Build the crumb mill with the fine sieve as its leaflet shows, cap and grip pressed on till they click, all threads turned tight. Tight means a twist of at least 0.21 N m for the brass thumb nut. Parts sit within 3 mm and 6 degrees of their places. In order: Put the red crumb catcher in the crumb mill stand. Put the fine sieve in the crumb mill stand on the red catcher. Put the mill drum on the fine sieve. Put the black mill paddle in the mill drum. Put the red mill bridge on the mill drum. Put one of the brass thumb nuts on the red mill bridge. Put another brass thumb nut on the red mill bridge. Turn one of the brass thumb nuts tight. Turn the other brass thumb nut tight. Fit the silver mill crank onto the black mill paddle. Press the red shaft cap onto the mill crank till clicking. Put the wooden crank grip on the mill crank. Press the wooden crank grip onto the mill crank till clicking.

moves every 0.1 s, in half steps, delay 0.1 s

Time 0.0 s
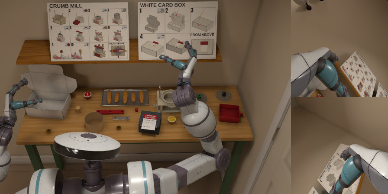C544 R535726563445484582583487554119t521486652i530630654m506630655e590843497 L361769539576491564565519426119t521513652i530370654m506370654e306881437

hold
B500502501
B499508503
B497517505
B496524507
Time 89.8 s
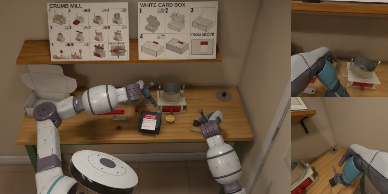C544 R584832558468571563587496549018t522531653i523585655m509554593e608859417 L504825592550584521538501407084t521514652i521372653m509446593e378801526

R492530526 L499498498
R493528518
R492522513
R496514508
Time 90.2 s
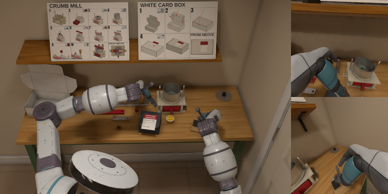C544 R583837563469571564588496547018t522531653i523585655m509554593e605861422 L504824592550584521538501407084t521514652i521372653m509446593e377800526

hold
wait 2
Rt500502500
Rt500505500i500497500
Rt500506500i500496500
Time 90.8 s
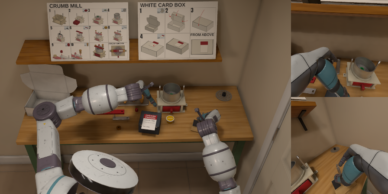C544 R582838564469571564588496547018t522531653i523585655m509554593e604862422 L504824592550584521538501407084t521514652i521372653m509446593e377800526

hold
Rt499504500i500496500
Rt499504500i500496500
Rt500504500
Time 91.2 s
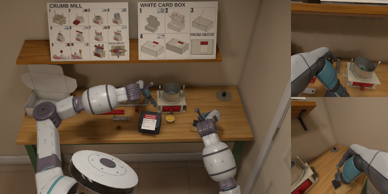C544 R582838564469571564588496547010t522537653i523581655m509554593e604862422 L504824592550584521538501407084t521514652i521372653m509446593e377800526

Rt500504500i500496500
Rt500504500i500496500
Rt500504500i500496500
Rt500504500i501496500
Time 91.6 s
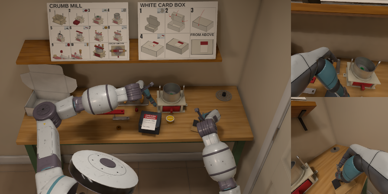C544 R582838564469571564588496547003t521542653i524576655m509554593e604862422 L504824592550584521538501407084t521514652i521372653m509446593e377800526

Rt500504500i501496500
Rt500501500i500499500
Rt501507498i501493498m500500498
Rt501513495i502487495m500499496
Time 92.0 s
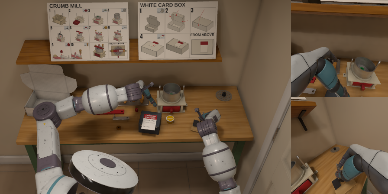C544 R582838564469571564588496547000t521544654i524574655m508554593e604862422 L504824592550584521538501407084t521514652i521372653m509446593e377800526

Rt502517494i503483494
Rm500500496
Rt502517494m500500496
Ri502484494m500500496
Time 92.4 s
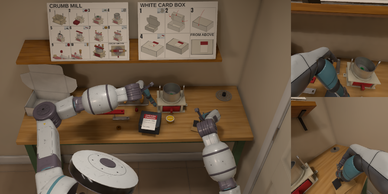C544 R582838564469571564588496547000t521546653i525572654m509554589e604862422 L504824592550584521538501407084t521514652i521372653m509446593e377800526

Rm500500496
Rt503516495m500500496
hold
Rm500500496
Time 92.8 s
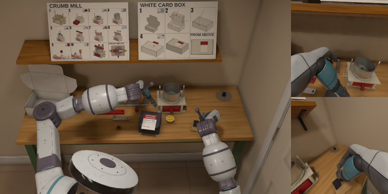C544 R582838564469571564588496547000t521546653i524572654m509554584e604862422 L504824592550584521538501407084t521514652i521372653m509446593e377800526

R500494500
R500482500
R498468501m500501498
R497454502e504476519
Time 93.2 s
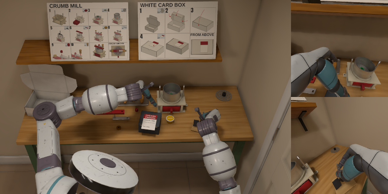C544 R582836564469571564588496547000t521546653i524572654m509554580e604862423 L504824592550584521538501407084t521514652i521372653m509446593e377800526

R488442511500498500500e501468532
R473434527500494500500e492466550
R458432544500488500500
R447436556500486500500
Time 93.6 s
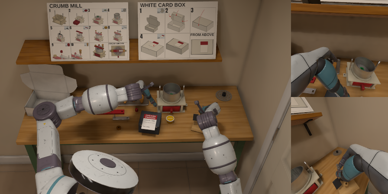C544 R579825567468570563587496549000t521546653i524572654m509555579e604856430 L504824592550584521538501407084t521514652i521372653m509446593e377800526

R442442560500484500500
R439446562500484500500 L500500500
R439448562503484500500e464458569
R439452565503484500500
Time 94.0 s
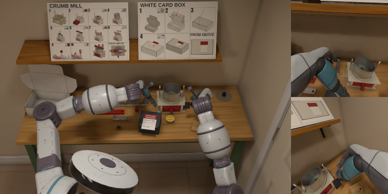C544 R567812580460571558581497559000t521546653i524572654m509555579e596848447 L504824592550584521538501407084t521514652i521372653m509446593e377800526

R438458568503484500500
R438468574503484500500
R440482577503486500500
R444498579500488500500
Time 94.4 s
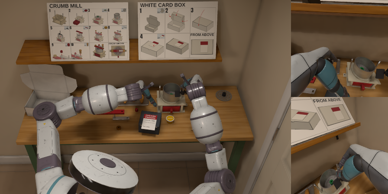C544 R553803595453570553573496569000t521546653i524572654m509555579e587839461 L504824592550584521538501407084t521514652i521372653m509446593e377800526

R454510572500488500500t505516495m500501500e455476543
R467512557502492499500e467482529
R483510537502496499500
R495504516
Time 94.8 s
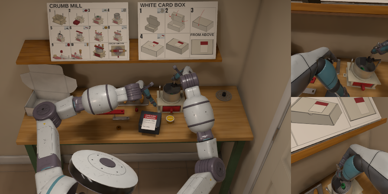C544 R542803610449571548566497575000t521546653i524572654m509556579e577833471 L503824592550584521538501407084t521514652i521372653m509446593e377800526

hold
R502502499
hold
hold
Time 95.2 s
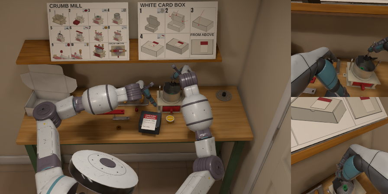C544 R541804612449571548565496576000t521546653i524572654m509556579e575833473 L504824592550584521538501407084t521514652i521372653m509446593e377800526

hold
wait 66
Rt505517494i502485495
hold
hold
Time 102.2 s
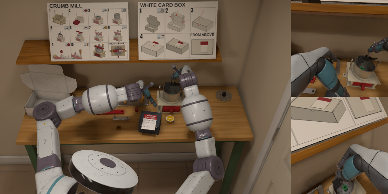C544 R541804612449571548566496575000t522546653i524572654m509556579e575833472 L504824592550584521538501407084t521514652i521372653m509446593e377800526

hold
hold
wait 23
Rt504516495i503483494
hold
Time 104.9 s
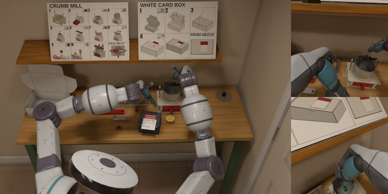C544 R541804612449571548566496575000t522546653i524573655m509556579e575833472 L504824592550584521538501407084t521514652i521372653m509446593e377800526

hold
hold
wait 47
R498504497500508500500
R495508494502514499500
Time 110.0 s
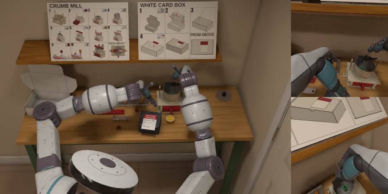C544 R541804612449571548566496575000t522546653i524572655m509556579e575833472 L504824592550584521538501407084t521514652i521372653m509446593e377800526

R495518494502514499500
R496526495502510499500
R499538498
R500544500500502500500
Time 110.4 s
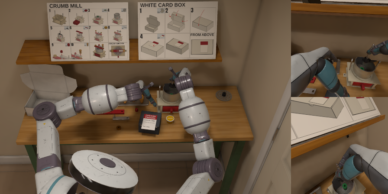C544 R541808611454570554572495569000t522546653i524572655m509556579e575837471 L503824592550584521538501407084t521514652i521372653m509446593e377800526

R500542500
R500538500e506518488
R500520500
R502506499
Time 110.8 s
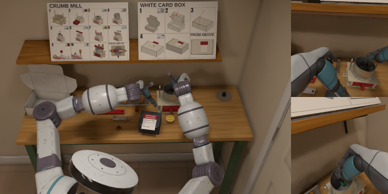C544 R541817611454571554573495568000t522546653i524572655m509556579e575842469 L504824592550584521538501407084t521514652i521372653m509446593e377800526

hold
hold
hold
R500502500
R500504500
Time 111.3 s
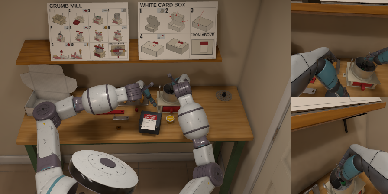C544 R541817611454570554573495568000t522546653i524572655m509556579e576843469 L504824592550584521538501407084t521514652i521372653m509446593e377800526

R500508500
R500510500
R500510500
R500508500
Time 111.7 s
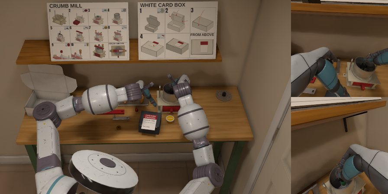C544 R541819611454571554573495568000t522546653i524572655m509556579e576843468 L504824592550584521538501407084t521514652i521372653m509446593e377800526

R500508500t503516494
R500508500
R500508500
R500510500
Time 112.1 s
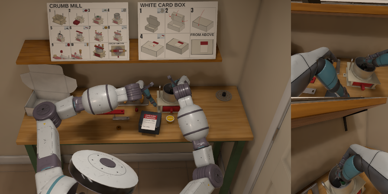C544 R541821611454571554573495568000t522546653i524572655m509556579e576845468 L504824592550584521538501407084t521514652i521372653m509446593e377800526

R500510500
R500510500
R500508500
R500500500
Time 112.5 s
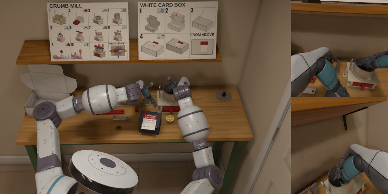C544 R541823611454570554573495568000t522546653i524573655m509556579e576846467 L504824592550584521538501407084t521514652i521372653m509446593e377800526

hold
hold
hold
hold
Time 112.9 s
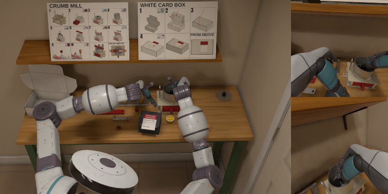C544 R541823611454571554573495568000t522546653i524572655m509556579e576846467 L504824592550584521538501407084t521514652i521372653m509446593e377800526

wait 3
Rt501508498i501491498
Rt499500500i500499500
Rt500499500i500501500
hold
Rt501500499i500501499
Rt501499500
Rt500495500i499505500m500500501
Rt500488500i499510500m500501504
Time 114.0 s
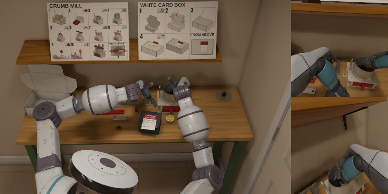C544 R541823611454571554573495568001t522544653i524575654m509556579e576846467 L504824592550584521538501407084t521514652i521372653m509446593e377800526

Rt499487500i498512500m500498508
Ri499507500m500496507
Ri499502500m500499508
Rm500502504
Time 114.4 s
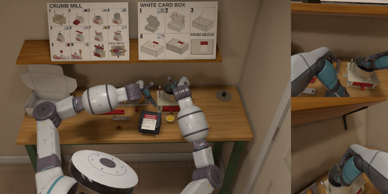C544 R541823611454571554573495568018t521531653i523586655m509553587e576846467 L504824592550584521538501407084t521514652i521372653m509446593e377800526

Rm500502504
Rm500500503
Rm500500502
Rm500499502
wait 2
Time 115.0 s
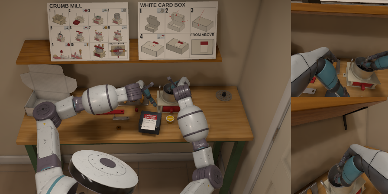C544 R541823611454571554573495568019t521530653i522586655m509554593e576846467 L504824592550584521538501407084t521514652i521372653m509446593e377800526

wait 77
R505486494 L480508500500502500500t500492502i500502501
R512470486 L457516502500506503500t500489502i500506501
R516464478 L431524504501510504500t500486501i500509501
R520470470500496500500 L414530504499514506500t500487500i500510500e417510469
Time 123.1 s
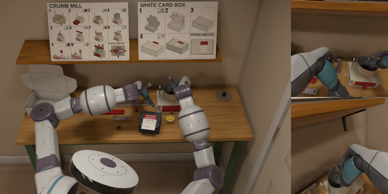C544 R542820609454570554573495568019t521530653i522586655m509554593e577845467 L499826592550584520536501407077t521508653i521375654m509446593e373801525

R529490459498492501500 L404536504499516506500t500489500i500510500e406510460
R537510445497488502500 L402534503499516506500t500490500i500510500e408512456
R541534437497482502500 L402538503499514506500t500493500i500510500e410514452
R542548436497480502500 L404536504499514506500t500495499i500506499e416510450
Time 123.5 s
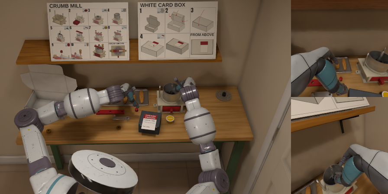C544 R548817600451571551569496572019t521530653i522585655m509554593e584846461 L479833593548586515525503403056t521493653i522388655m509446593e354804517

R539554439495480504500 L404538504499514506500t500496498i500505499e422510448
R532552446495480504500 L404538504499516506500t500496498i500504500e426508448
R525542459498484504500 L406540505498516507500t500490500i500511499m500500498e431508447
R517532473498490504500 L414542504499514506500t500500499i500502498m499500500e442506451
